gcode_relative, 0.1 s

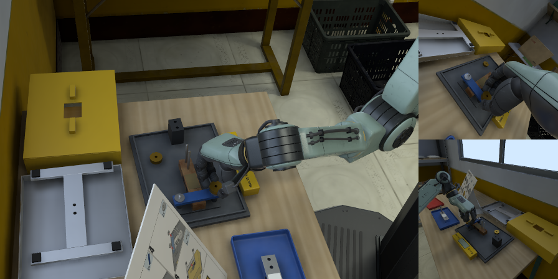R 495 258 75, 0 0 -100, 75 -66 0, 20, tips 19 36 148, 31 75 149, 8 76 149, -13 49 75. Base. Camera 444 924 951, 8 -67 -74, -98 -20 8

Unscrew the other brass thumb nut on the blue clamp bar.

G91 G1 X0.7 Y-0.3 Z-0.2 A0.0 B0.0 C8.4 S5.4
M100 (ring) 0.0 0.5 -1.7
